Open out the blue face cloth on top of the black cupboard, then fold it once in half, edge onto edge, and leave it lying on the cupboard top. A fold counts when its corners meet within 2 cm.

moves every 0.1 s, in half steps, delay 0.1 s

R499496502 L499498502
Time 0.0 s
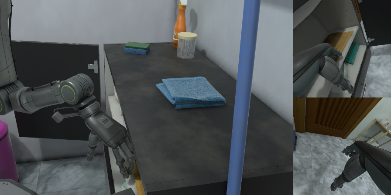C527 R433624219500600500588500453114t518487647i525624648m505625649r485625645l467623622e335582268 L473639412500600500412500547114t518513647i525376648m505375649r485375645l467377622e379611464

L491504501501504498500t500497501i500504501m500504500r500504500l500503501
L477512500499510497500t500493501i500507501m500507500r500507500l500505503
L453528496500518494500t500490501i500509500m500510500r500510500l500507504
L432540495499526491500t500489500i500509500m500510500r500510500
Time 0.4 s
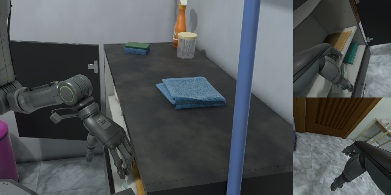C527 R433624219500600500588500453114t518487647i525624648m505625649r485625645l467623622e335582268 L471640412501600500413500549112t518509648i525381650m505379649r485379645l467380624e378611464

L417548494500532489500t500490500i500510500m500511500r500510500l501506503
R499498502 L413552495500534489500t500490500i500510500m500511500r500510500l500506502
L424546494500530489500t500490500i500511500m500511500r500511500l500507503
L440536496500524494500t500489500i500510500m500511500r500511500l500509502
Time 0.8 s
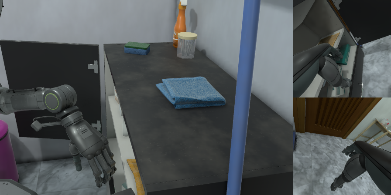C527 R433624219500600500588500453114t518487647i525624648m505625649r485625645l467623622e335582268 L457648411508600500425506565081t518494648i525395649m505395649r485394645l467390628e360608461

L462522499499516496500t500490500i500510500m500511500r500511500l500510501
Lt500491500i500510500m500511500r500511500l500510500
L493504502t500491500i500511500m500510500r500511500l500509500
Lt500491500i500511500m500510500r500511500l500510500
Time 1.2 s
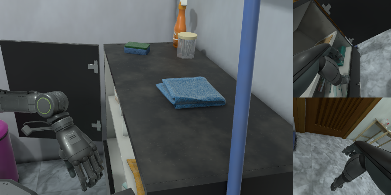C527 R433624219500600500588500453114t518487647i525624648m505625649r485625645l467623622e335582268 L451652410510599499431508572055t518482648i525409649m505409649r485408645l467403630e351605460

Lt500491500i500511500m500510500r500510500l500511500
Lt500490500i500506500m500505500r500505500l500511500
Lt500496500i500505500m500505500r500504500l500505500
Lt500496500l500504500
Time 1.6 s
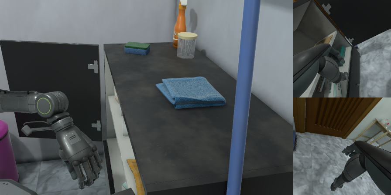C527 R433624219500600500588500453114t518487647i525624648m505625649r485625645l467623622e335582268 L451652410510599499431508572033t518470648i525420649m505419649r485419645l467416630e351605460

Lt500497499i500503499m500501500r500502500
L499498502t500489497i500505498m500503499
Lt500499500i500500499m500501500
Lt500501501i500498501
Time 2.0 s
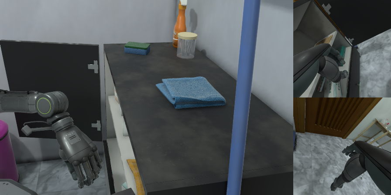C527 R433624219500600500588500453114t518487647i525624648m505625649r485625645l467623622e335582268 L451652410510599499431508572025t518465647i525424648m505422649r485421645l467419630e351605461

Lm500499500
hold
R499496502 L501498503
R499490502e502494501 L501492503e503494499
R499480502e502484501 L499482502e503484499
R499468502e502472501 L499470502e501472498
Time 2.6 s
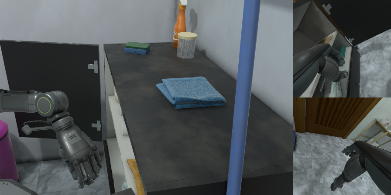C527 R433624219500600500588500453114t518487647i525624648m505625649r485625645l467623622e335582268 L451652410510599499431508572026t518466648i525422649m505422649r485421645l467419630e351605461

R499458502e502460501 L499460502e501460498
R499446502e503452499 L499448502e503452499
R499436502e501446496 L499438502e503450497
R499434502e501446496 L499438502e503450497
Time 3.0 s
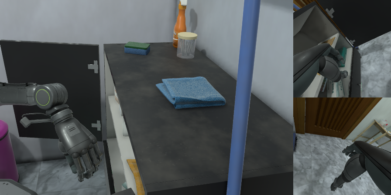C527 R433616219500600500588500453114t518487647i525624648m505625649r485625645l467623622e335575268 L451644410510599499431508572026t518466648i525422649m505422649r485421645l467419630e351599461

R499440502e503448499 L499442502e503450497
R499446502e502448501 L499448502e503450499
R499446502e502448501 L499448502e503450499
R499448502e504450501 L499450502e503450499
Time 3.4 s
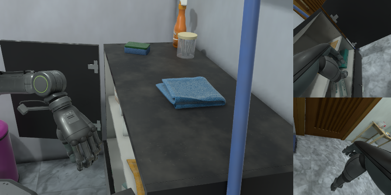C527 R433606219500600500588500453114t518487647i525624648m505625649r485625645l467623622e335566268 L451634410510599499431508572026t518466648i525422649m505422649r485421645l467419630e351590460

R499446502e502450501 L499450502e503450499
R499448502e504450501 L499450502e503450499
R499446502e502450501 L499448502e503450499
R499448504e504450501 L499450502e503450499
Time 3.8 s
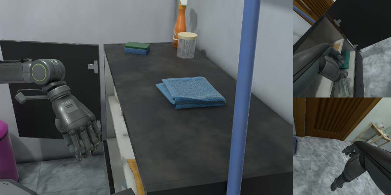C527 R433598219500600500588500453114t518487647i525624648m505625649r485625645l467623622e335557268 L451626410510599499431508572026t518466648i525422649m505422649r485421645l467419630e351581461

R499446504e502450501 L499450502e503450499
R499450502e504450501 L499452502e503450499
R499448502e504450501 L499450502e503450499
R499450502e504450501 L499450502e503450499
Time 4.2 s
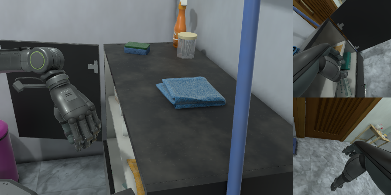C527 R433589219500600500588500453114t518487647i525624648m505625649r485625645l467623622e335548268 L451618410510599499431508572026t518466648i525422649m505422649r485421645l467419630e351572461

R499446502e502450501 L499448502e503450499
R499446502e502450501 L499448502e503450497
R499446502e502450501 L499450502e503450499
R499446504e504450501 L499450502e503450499
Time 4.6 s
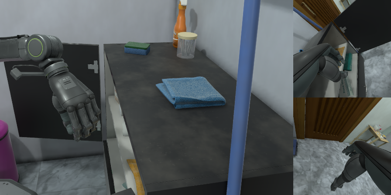C527 R433580219500600500588500453114t518487647i525624648m505625649r485625645l467623622e335539268 L451608410510599499431508572026t518466648i525422649m505422649r485421645l467419630e351564461

R499448504e504450501 L499450502e503450499
R499454504e503452503 L499454502e503450499
R499462502e504456506 L499464502e503452499
R499474502e505470504 L499476502e503466499
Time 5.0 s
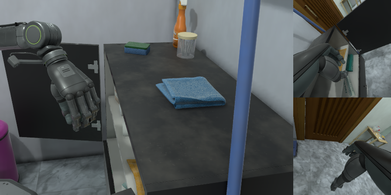C527 R433571219500600500588500453114t518487647i525624648m505625649r485625645l467623622e335531268 L451599410510599499431508572026t518466648i525422649m505422649r485421645l467419630e351555461

hold
hold
R499496502 L499498502
hold
hold
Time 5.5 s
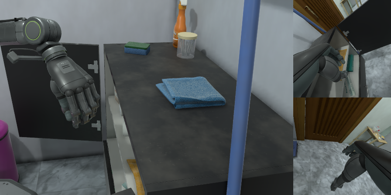C527 R433570219500600500588500453114t518487647i525624648m505625649r485625645l467623622e335527268 L451597410510599499431508572026t518466648i525422649m505422649r485421645l467419630e351550461

L501492504495504496500t500502500i500498500m500498501r500498500l500498500
L504484506490508492500t500504500i500496500m500496501r500497500l500497500
L507474509487508489500m500497500r500497500
L511468510485506488500
L514462509484500490500
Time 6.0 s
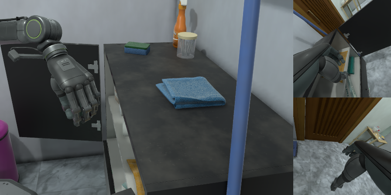C527 R433569219500600500588500453114t518487647i525624648m505625649r485625645l467623622e335527268 L452595411514599495434513574033t518470648i525419649m505419649r485419645l467416630e351550465

L514460509484498490500
L516458508486496491500
L516460510486494491500
L516460510488492492500
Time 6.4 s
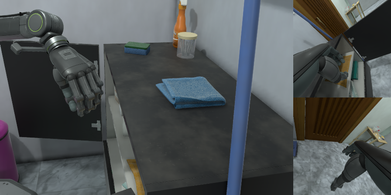C527 R433569219500600500588500453114t518487647i525624648m505625649r485625645l467623622e335527268 L454589411520597486435524572034t518470648i525418649m505419649r485418645l467416630e351550471

L516460510488490492500
L516458508489488494500
L516458508491486495500
L516458508493482495500
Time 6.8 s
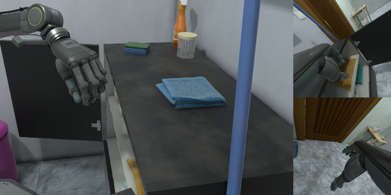C527 R433569219500600500588500453114t518487647i525624648m505625649r485625645l467623622e335527268 L458582413525595480432532566034t518470648i525418649m505419649r485418645l467416630e351550475

L514460507495480496500
L515458505496478499500
L517458506497476501500
L521458505497474501500
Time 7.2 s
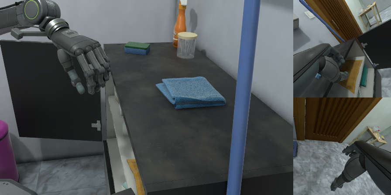C527 R433569219500600500588500453114t518487647i525624648m505625649r485625645l467623622e335527268 L461574413529594480426535557034t518470648i525418649m505419649r485418645l467416630e351550472

L529462508499472504500
L548468513502468507500
L571474521503466510500
L598480528504464512500
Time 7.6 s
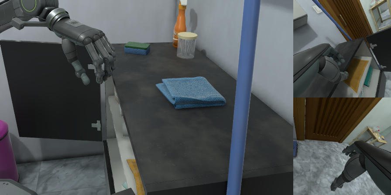C527 R433569219500600500588500453114t518487647i525624648m505625649r485625645l467623622e335527268 L466568415530594484416534543034t518470648i525418649m505419649r485418645l467416630e354551466

L618488533505464515500
L629492537507462515500
L631498538507460517500
L631506538506458519500
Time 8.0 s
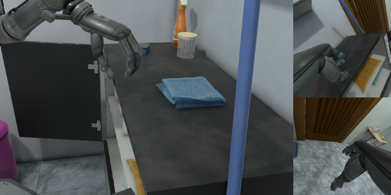C527 R433569219500600500588500453114t518487647i525624648m505625649r485625645l467623622e335527268 L484566420524597492406525525034t518470648i525418649m505419649r485418645l467416630e380555470

L630516535504456518500
L624528533504456518500
L615536528502458520500
L591534524500460519500
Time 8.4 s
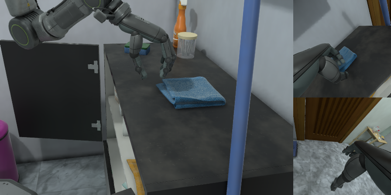C527 R433569219500600500588500453114t518487647i525624648m505625649r485625645l467623622e335527268 L506569426513599499401513500034t518470648i525418649m505419649r485418645l467416630e409553473

L568524518500464517500
L538514511500476511500
hold
hold
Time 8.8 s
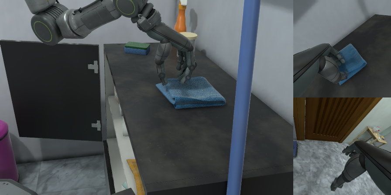C527 R433569219500600500588500453114t518487647i525624648m505625649r485625645l467623622e334527268 L519574429502600500402502479034t518470648i525418649m505419649r485418645l467416630e425548471

hold
hold
R499498502
hold
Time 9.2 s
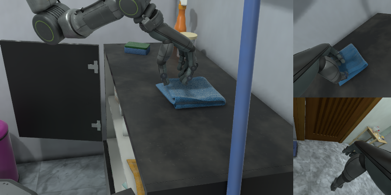C527 R433569219500600500588500453114t518487647i525624648m505625649r485625645l467623622e334527268 L520574429502600501403502478034t518470648i525418649m505419649r485418645l467416630e426548471

hold
L497500501
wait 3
L499500502
L502502501
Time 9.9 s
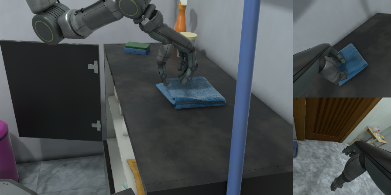C527 R433569219500600500588500453114t518487647i525624648m505625649r485625645l467623622e334527268 L520574429502600501403502478034t518470648i525418649m505419649r485418645l467416630e426548470

L504506499
L504508499
L503510499
L500512500
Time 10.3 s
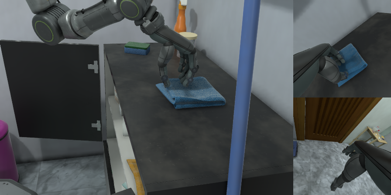C527 R433569219500600500588500453114t518487647i525624648m505625649r485625645l467623622e334527268 L521575429502600501403502478034t518470648i525418649m505419649r485418645l467416630e426548470

L499512502
L499512504
L499510502
L497512501
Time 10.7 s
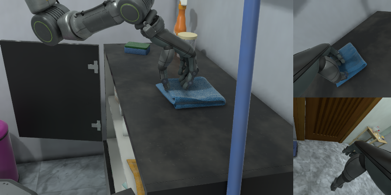C527 R433569219500600500588500453114t518487647i525624648m505625649r485625645l467623622e334527268 L521578429502600501403502478034t518470648i525418649m505419649r485418645l467416630e425548470

L497512501
L499512504
L499512502
L499514502
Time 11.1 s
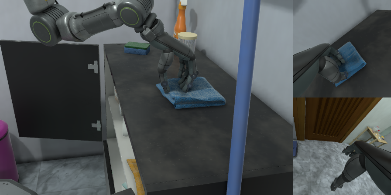C527 R433569219500600500588500453114t518487647i525624648m505625649r485625645l467623622e334527268 L521580429502600501403502478034t518470648i525418649m505419649r485418645l467416630e424549469

L499496502
Lm500499501
hold
hold
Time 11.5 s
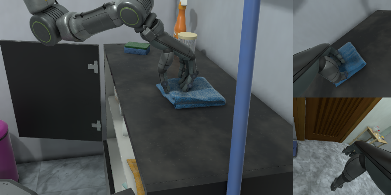C527 R433569219500600500588500453114t518487647i525624648m505625649r485625645l467623622e335527268 L521579429502600501403502478034t518470648i525419649m505419649r485418645l467416630e424549469

hold
hold
L483500507m499499500
L466500513
L440502521i501500500m500499500
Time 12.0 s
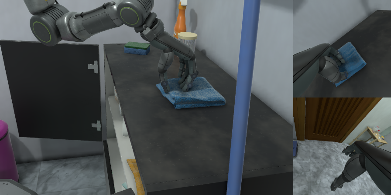C527 R433569219500600500588500453114t518487647i525624648m505625649r485625645l467623622e334527268 L520579429502600501403502478034t518470648i525418649m505419649r485418645l467416630e424549470

L420500527m500499500
L406502532
L399500534i500501499
L399500534499500502500
